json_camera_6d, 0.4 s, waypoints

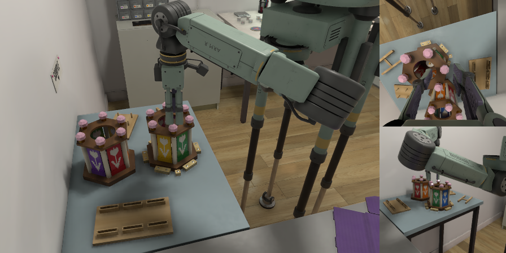R -40 -39 768, 0 81 59, -1 59 -81, 47. Base. Camera 617, -1 -81 -59
{"arm": {"position": [-0.040, -0.039, 0.768], "rotation": [1.000, 0.005, -0.004, -0.006, 0.585, -0.811], "gripper": 0.047}, "base": [0.000, 0.000, 0.000]}

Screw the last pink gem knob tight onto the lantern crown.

{"arm": {"position": [0.021, -0.087, 0.766], "rotation": [1.000, 0.003, -0.004, -0.005, 0.586, -0.811], "gripper": 0.070}, "base": [0.000, 0.000, 0.000]}
